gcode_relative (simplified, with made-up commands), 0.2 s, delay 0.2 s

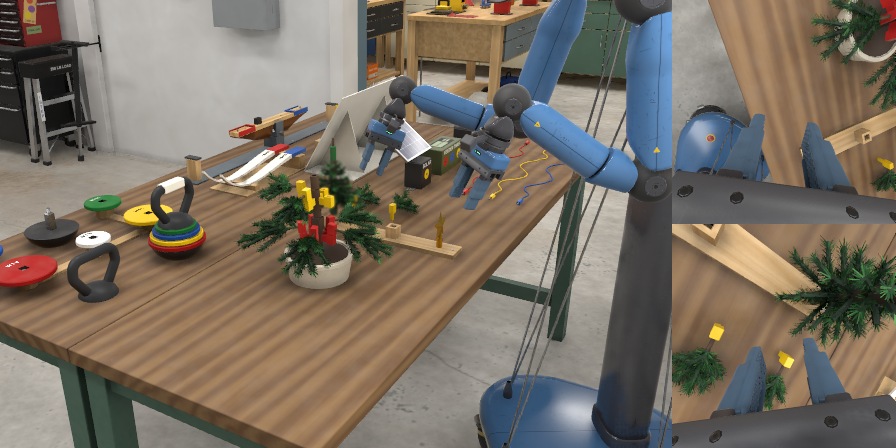R 550 -268 150, 38 15 -91, 91 14 40, 40. L 381 162 223, 37 -7 -93, 49 -84 25, 40. Base. Camera 663 1576 763, -1 -92 -39, -100 1 -1

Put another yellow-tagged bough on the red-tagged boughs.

T1 G91 G1 X15.5 Y-17.8 Z-23.4 A8.2 B6.6 C-10.1 S39.7
